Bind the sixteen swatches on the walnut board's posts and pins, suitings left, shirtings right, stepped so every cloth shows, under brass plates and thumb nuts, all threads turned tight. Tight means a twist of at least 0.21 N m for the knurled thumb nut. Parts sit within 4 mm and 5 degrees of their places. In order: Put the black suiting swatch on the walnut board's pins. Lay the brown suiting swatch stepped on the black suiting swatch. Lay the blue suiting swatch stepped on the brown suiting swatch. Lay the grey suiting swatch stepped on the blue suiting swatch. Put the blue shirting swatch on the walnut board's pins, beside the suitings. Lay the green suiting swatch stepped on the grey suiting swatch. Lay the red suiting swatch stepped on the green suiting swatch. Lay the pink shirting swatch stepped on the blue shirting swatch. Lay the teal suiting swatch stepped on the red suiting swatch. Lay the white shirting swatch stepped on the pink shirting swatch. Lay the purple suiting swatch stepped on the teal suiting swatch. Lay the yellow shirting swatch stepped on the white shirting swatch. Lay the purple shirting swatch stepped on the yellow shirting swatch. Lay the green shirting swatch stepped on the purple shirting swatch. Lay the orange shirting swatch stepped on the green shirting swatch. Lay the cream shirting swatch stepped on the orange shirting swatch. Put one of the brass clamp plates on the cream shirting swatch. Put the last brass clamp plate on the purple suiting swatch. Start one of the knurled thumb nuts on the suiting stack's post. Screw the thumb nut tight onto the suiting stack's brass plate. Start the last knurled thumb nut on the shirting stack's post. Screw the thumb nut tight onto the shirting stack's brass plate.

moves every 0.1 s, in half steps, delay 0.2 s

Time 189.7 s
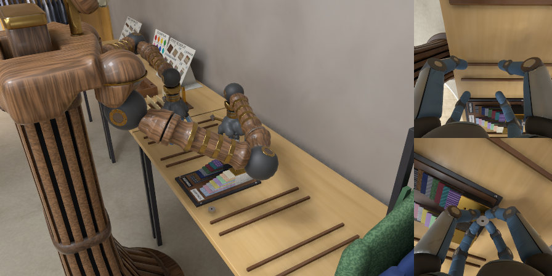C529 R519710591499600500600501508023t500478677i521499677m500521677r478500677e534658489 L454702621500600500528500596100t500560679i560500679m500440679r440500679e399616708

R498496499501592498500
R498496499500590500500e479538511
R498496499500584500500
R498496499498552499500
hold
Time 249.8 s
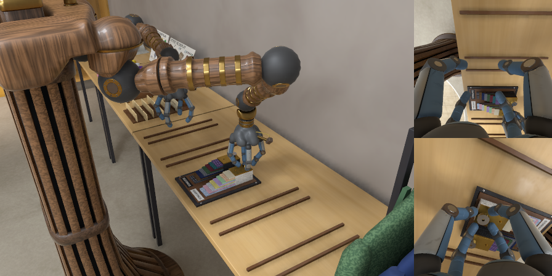C529 R531709569500600500401500483040t500470679i530500679m500530679r470500679e543578485 L454680621500600500528500596100t500560679i560500679m500440679r440500679e400594708

R498500499502408501500
R498498499502408501500e499488514
R498498499501408498500
R498498499501408498500e499488514
R498498499500416500500
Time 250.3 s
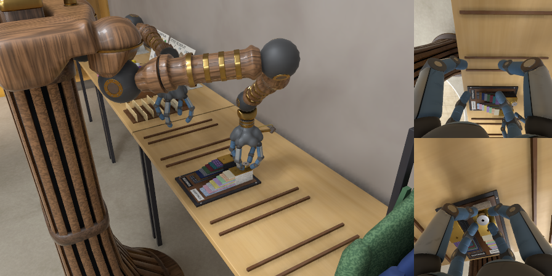C529 R531709569500600500451500413040t500470679i530500679m500530679r470500679e543574488 L454680621500600500528500596100t500560679i560500679m500440679r440500679e400594708

R498498499500450500500
R498498499500484500500
hold
hold
Rt500503500i496500500m500496500r503500500
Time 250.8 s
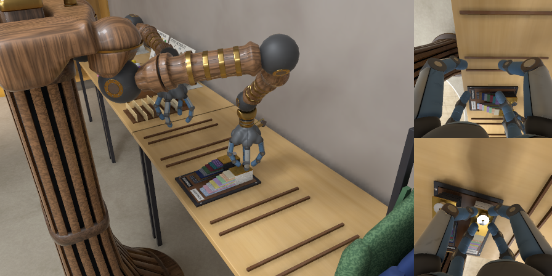C529 R531709569500600500499500400040t500470679i530500679m500530679r470500679e543571490 L454680621500600500528500596100t500560679i560500679m500440679r440500679e400594708

R497500498500502500500t500506500i494500500m500494500r508500500
R497500498500504500500r505500500
R498498499500506500500t500506500i494500500m500494500r505500500
R498498499500508500500t500501499i498500499m500498499r501500499
R498500499500518500500t500506497i491500496m500491496r509500496
R498500499500548500500t500510494i485500491m500485491r515500492e502508501
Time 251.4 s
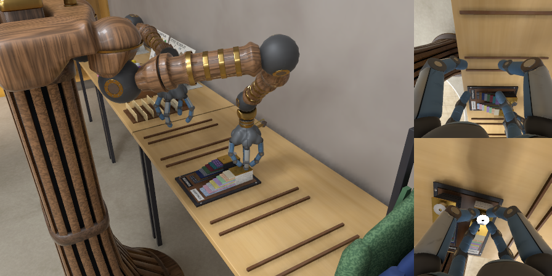C529 R531709569500600500496500400029t500476679i524500679m500524679r476500679e543572489 L454680621500600500528500596100t500560679i560500679m500440679r440500679e400594708

R498498499500576500500t500513493i481501489m500481489r519500490
R498498499500588500500i482502490m499483490r517499491e502514491
R498496499500592500500i483502491m498483491r517498491
R498496499500592500500e501516488
R498496499500592500500i483503491r517497491
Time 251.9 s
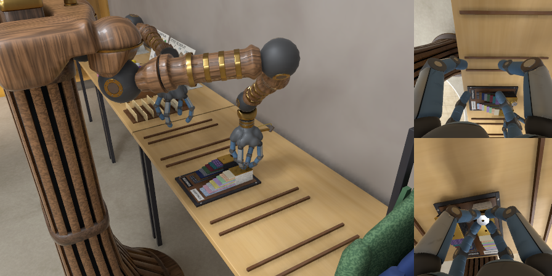C529 R531710569500600500446500416023t500479677i521498678m501521678r479501678e543574488 L454680621500600500528500596100t500560679i560500679m500440679r440500679e400594708

R498496499498592499500e502516491
R498496499498592499500
R498496499500592500500e501516493
R498496499500592500500
R498496499500592500500e500520490
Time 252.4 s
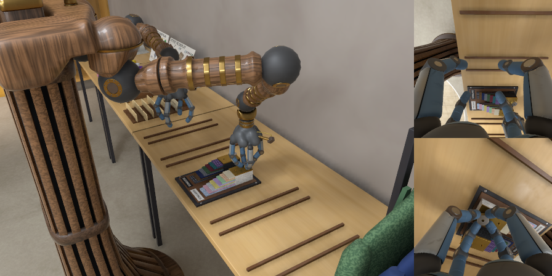C529 R531710569500600500401500490023t500479677i521499678m501521678r479501678e543579484 L454680621500600500528500596100t500560679i560500679m500440679r440500679e400594708

R498496499500592500500
R498496499500590500500e499522494
R498496499500590500500t500510495i483503491m497483491r517496491
R498496499500592500500e499522494
R498496499500592500500
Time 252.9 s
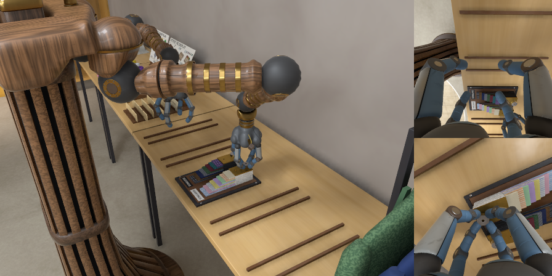C529 R531710569500600500429500571023t500479677i521499678m501522678r479501678e543584481 L454680621500600500528500596100t500560679i560500679m500440679r440500679e400594708

R498496499500592500500e499522492
R498496499500592500500
R498496499500592500500
R498496499500592500500e497526490
R498496499500590500500
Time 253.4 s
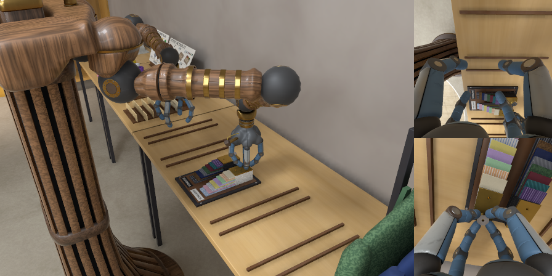C529 R531710569500600500511500599023t500479678i521499678m500521678r479500678e543590477 L454680621500600500528500596100t500560679i560500679m500440679r440500679e400594708

R498496499500590500500e496530492
R498496499500592500500
R498496499500592500500e496526489
R498496499500592500500
R498496499500592500500e493534492
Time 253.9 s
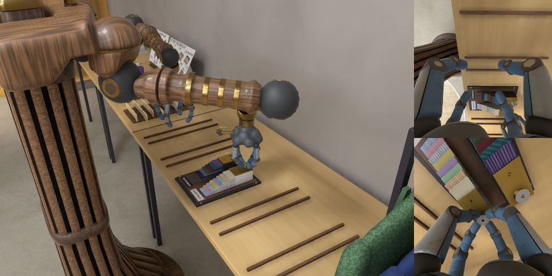C529 R531710569500600500579500561023t500479678i521499678m500521678r479500678e541598473 L454680621500600500528500596100t500560679i560500679m500440679r440500679e400594708

R498496499500592500500
R498496499500592500500e493530492
R498496499501592498500
R497496500500590497500
R497496500500590500500e491536495
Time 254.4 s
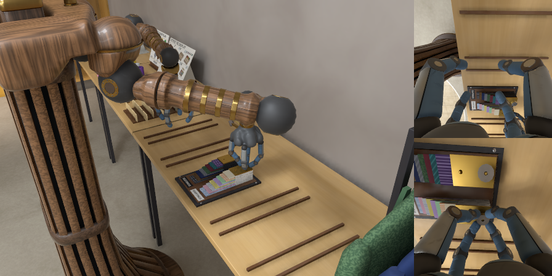C529 R531710569499600500597501476023t500478678i521499678m500521678r479500678e540607470 L454680621500600500528500596100t500560679i560500679m500440679r440500679e400594708

R498496499500586500500
R498496499500552500500
R497496500500516500500
Rt500509495i487503493m498487493r515498492
Rt500507497i490503495m498490495r512498494
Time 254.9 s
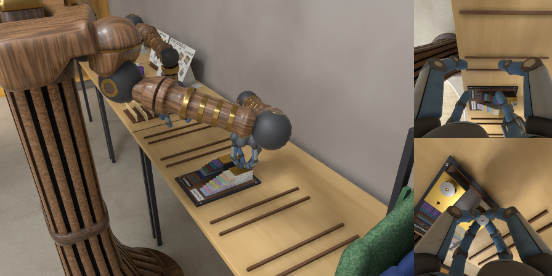C529 R531710569499600500547501412023t500478678i521499678m500521678r478500678e537616467 L454680621500600500528500596100t500560679i560500679m500440679r440500679e400594708

Rt500505497i492502496m498492496r509498495
Rt500502499i497501499m499497499r503499499
R498498499500496500500t500499500i500499500m500500499r500500499
R497498498500490500500t500499500i501500500m500501500r499500500
R497498498501482498500t500498499i502500499m500501499r499500499e503490505
R498498499501454498500t500498500i502500500m500502500r498500500
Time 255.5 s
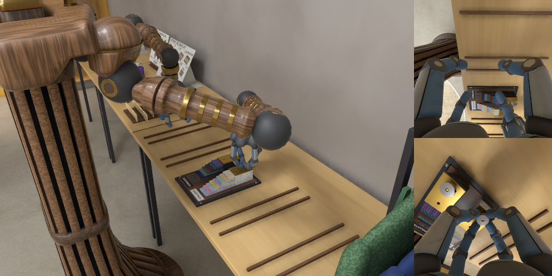C529 R531710569499600500547500412026t500477678i522500679m500523679r477500679e537616467 L454680621500600500528500596100t500560679i560500679m500440679r440500679e400594708

R498498499500424500500t500495500i505499500m500505500r495500500e512466517
R498498499500410500500t500495500i506500500m501506500r494500500
R498498499500408500500t500496500r496500500e510466516
R497498500500408500500m500502501
R498498499500408500500e510466520
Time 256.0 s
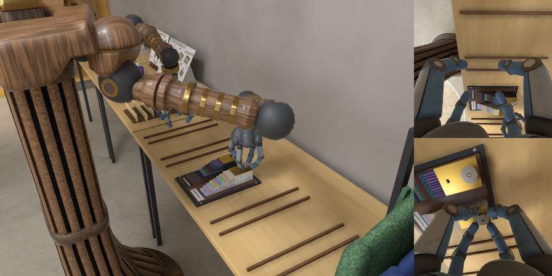C529 R531710568500600500590500456037t500471678i528500678m500528678r471499678e539609469 L454680621500600500528500596100t500560679i560500679m500440679r440500679e400594708

R498498499500408500500t500500501r500501501
R498498499500408500500e508468519
R498498499500408500500
R498498499500410500500e506468518
R498498499500410500500
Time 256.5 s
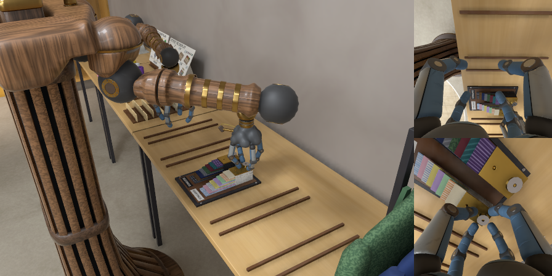C529 R531710569500600500590500543040t500470679i530500678m500529679r470500679e541599473 L454680621500600500528500596100t500560679i560500679m500440679r440500679e400594708

R497498500500408500500
R498498499500408500500e504476521
R498498499500408500500
R498498499500408500500
R498498499500410500500e504478518 Le500504500
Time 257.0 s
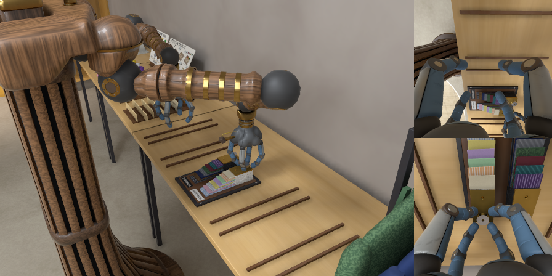C529 R531709569500600500523500597040t500470679i530500678m500529679r470500679e542591477 L454680621500600500528500596100t500560679i560500679m500440679r440500679e400593708

R498498499500410500500
R498498499500408500500e502478517
R498498499500408500500
R497498500500408500500e502478517
R498498499500408500500
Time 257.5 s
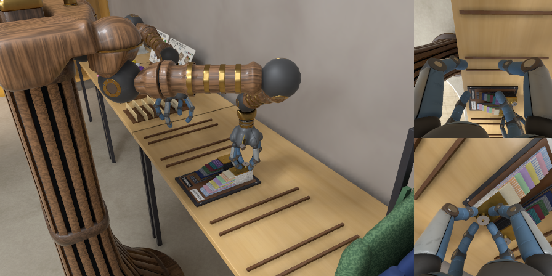C529 R531710568500600500446500584040t500470679i530500678m500529679r470500679e543585480 L454680621500600500528500596100t500560679i560500679m500440679r440500679e400594708

R498498499500408500500
R498498499500410500500e500486516
R498498499500410500500
R498498499500408500500e500484516
R498498499500408500500
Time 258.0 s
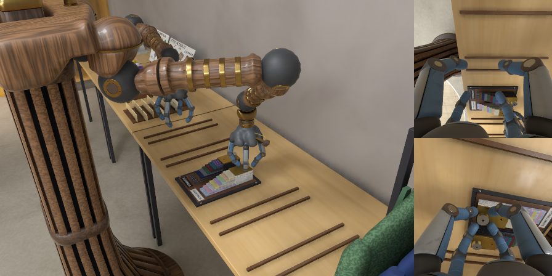C529 R531709569500600500400500502040t500470679i530500678m500529679r470500679e543579484 L454680621500600500528500596100t500560679i560500679m500440679r440500679e400594708

R498498499500408500500e500486513
R498500499500408500500e500486513
R498498499500408500500e500486513
R497498500500410500500
R498498499500410500500e500490513
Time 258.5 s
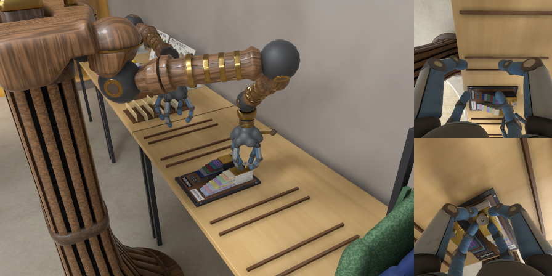C529 R531710568500600500430500429040t500470679i530500678m500529679r470500679e543575487 L454680621500600500528500596100t500560679i560500679m500440679r440500679e400594708

R500498497502416501500
R498498499502448501500e499494507
hold
R498498499501498498500
hold
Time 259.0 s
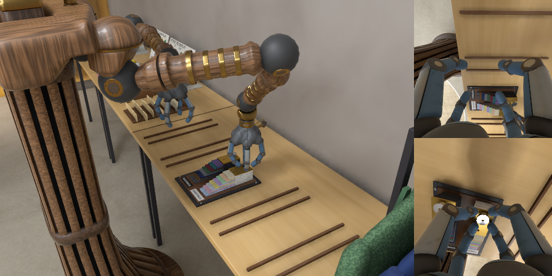C529 R531709569500600500499500400040t500470679i530500678m500529679r470500679e543571490 L454680621500600500528500596100t500560679i560500679m500440679r440500679e400594708

hold
Rt500503500i498500501m500497500r503500500
R497500500500502500500t500506500i493500501m500494500r506500500
R497500500500504500500i490500501
R498498499500506500500t500506500i494500500m500494500r506500500
R498498499500510500500t500502499i497500498m500497499r502500499
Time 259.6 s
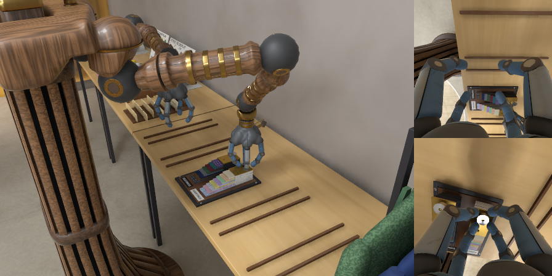C529 R531710569500600500498500400032t500474679i527500680m500526679r474500679e543571490 L454680621500600500528500596100t500560679i560500679m500440679r440500679e400594708

R497498498500518500500t500505497i493500495m500493496r507500496
R498498499500546500500t500507495i488500493m500488493r512499493
R498498499500576500500t500509495i486501493m500487493r513499493e501514498
R498496499500590500500t500509496i486501493m500486493r513499494
R498496499500592500500t500510495i485501492m500485492r515499492e501516496
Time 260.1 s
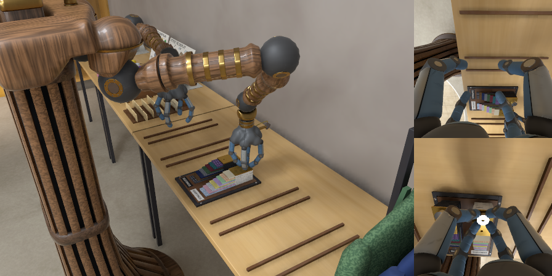C529 R531710569500600500470500405025t500478678i522499678m500523678r478501678e543573489 L454680621500600500528500596100t500560679i560500679m500440679r440500679e400594708

R498496499500592500500t500511494i483501491m500483491r517499491
R498496499500592500500t500512494i482501491m500482491e501518496
R498496499500592500500
R498496499500592500500m500482490e501520493
R498496499500592500500
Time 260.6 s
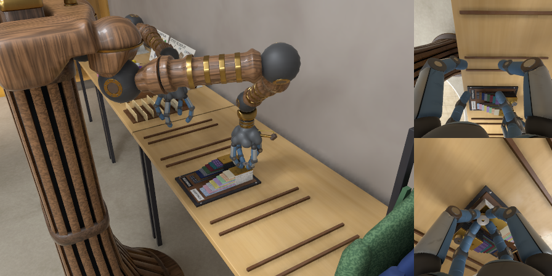C529 R531710569500600500407500464025t500478678i522500678m500522678r478500678e543576486 L454680621500600500528500596100t500560679i560500679m500440679r440500679e399594708

R497496500500590500500e501518493
R497496500500590500500
R498496499500592500500e500520490
R498496499500592500500
R498496499500592500500e500522487
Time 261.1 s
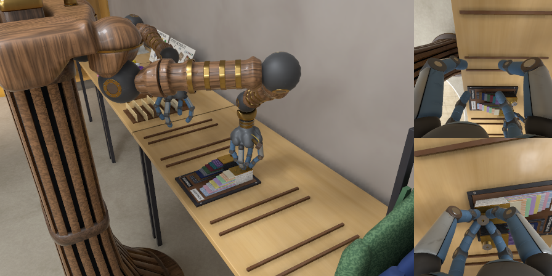C529 R531710569500600500413500550024t500478678i522500678m499522678r478500678e543581482 L454680621500600500528500596100t500560679i560500679m500440679r440500679e400594708

R498496499500592500500
R498498499500592500500i483499491r518501491e498524493
R498496499500592500500
R498496499500592500500e499522489
R497498500500592500500
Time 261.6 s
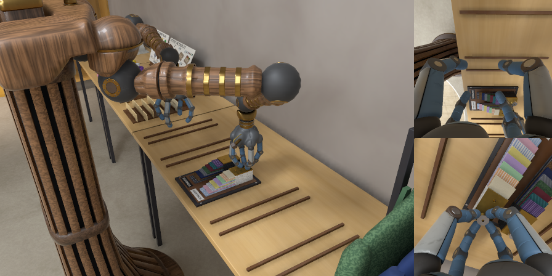C529 R531710568500600500484500599024t500478678i522500678m499522678r478500678e543587479 L454680621500600500528500596100t500560679i560500679m500440679r440500679e400594708

R497496500500590500500
R498496499500590500500e496530492
R498498499500592500500e497522490
R498498499501592498500
R497496500500592500500
